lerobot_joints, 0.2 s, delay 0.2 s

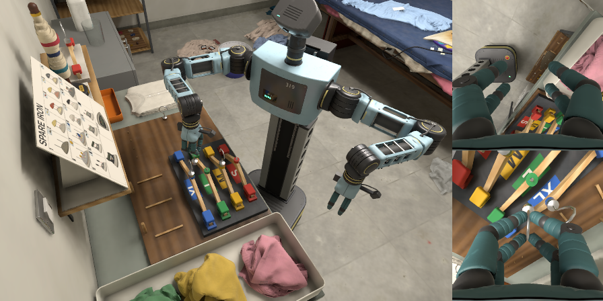R joints 85 44 -76 104 -91 101 -138, 467 -167 225, 0 0 -100, 96 29 0, 1, tips 19 -7 131, 19 10 131, -19 8 131, -19 -9 131. L joints 104 92 -93 123 -84 99 31, 359 380 229, 0 0 -100, 100 0 0, 54, tips 18 35 131, 19 -35 131, -19 -34 131, -19 35 131. Torso joints 728. Base. Camera 1030 374 1091, -55 -38 -75, -58 81 2
{"right_j1.pos": 85.4, "right_j2.pos": 44.4, "right_j3.pos": -75.7, "right_j4.pos": 103.8, "right_j5.pos": -91.0, "right_j6.pos": 101.5, "right_j7.pos": -138.1, "right_grip.pos": 1, "right_thumb_x.pos": 18.7, "right_thumb_y.pos": -7.1, "right_thumb_z.pos": 131.1, "right_index_x.pos": 18.6, "right_index_y.pos": 10.0, "right_index_z.pos": 130.7, "right_middle_x.pos": -18.6, "right_middle_y.pos": 7.9, "right_middle_z.pos": 131.3, "right_ring_x.pos": -18.6, "right_ring_y.pos": -9.1, "right_ring_z.pos": 131.0, "left_j1.pos": 103.6, "left_j2.pos": 92.4, "left_j3.pos": -92.8, "left_j4.pos": 123.4, "left_j5.pos": -84.5, "left_j6.pos": 99.4, "left_j7.pos": 31.2, "left_grip.pos": 48, "left_thumb_x.pos": 18.4, "left_thumb_y.pos": 35.3, "left_thumb_z.pos": 131.1, "left_index_x.pos": 18.6, "left_index_y.pos": -35.0, "left_index_z.pos": 130.8, "left_middle_x.pos": -18.6, "left_middle_y.pos": -34.4, "left_middle_z.pos": 130.8, "left_ring_x.pos": -18.6, "left_ring_y.pos": 35.0, "left_ring_z.pos": 131.0, "t1.pos": 727.8, "forward.pos": 0.0, "left.pos": 0.0, "turn_left.pos": 0.0}

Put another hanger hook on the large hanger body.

{"right_j1.pos": 86.1, "right_j2.pos": 35.6, "right_j3.pos": -76.0, "right_j4.pos": 101.8, "right_j5.pos": -90.6, "right_j6.pos": 101.8, "right_j7.pos": -143.3, "right_grip.pos": 0, "right_thumb_x.pos": 18.7, "right_thumb_y.pos": -4.9, "right_thumb_z.pos": 131.2, "right_index_x.pos": 18.6, "right_index_y.pos": 7.2, "right_index_z.pos": 129.5, "right_middle_x.pos": -18.6, "right_middle_y.pos": 4.6, "right_middle_z.pos": 129.9, "right_ring_x.pos": -18.6, "right_ring_y.pos": -6.1, "right_ring_z.pos": 130.3, "left_j1.pos": 103.7, "left_j2.pos": 92.4, "left_j3.pos": -92.8, "left_j4.pos": 123.5, "left_j5.pos": -84.5, "left_j6.pos": 99.4, "left_j7.pos": 31.3, "left_grip.pos": 49, "left_thumb_x.pos": 18.4, "left_thumb_y.pos": 35.3, "left_thumb_z.pos": 131.2, "left_index_x.pos": 18.6, "left_index_y.pos": -35.7, "left_index_z.pos": 130.9, "left_middle_x.pos": -18.6, "left_middle_y.pos": -34.7, "left_middle_z.pos": 130.8, "left_ring_x.pos": -18.6, "left_ring_y.pos": 34.8, "left_ring_z.pos": 130.4, "t1.pos": 727.9, "forward.pos": 0.0, "left.pos": 0.0, "turn_left.pos": 0.0}
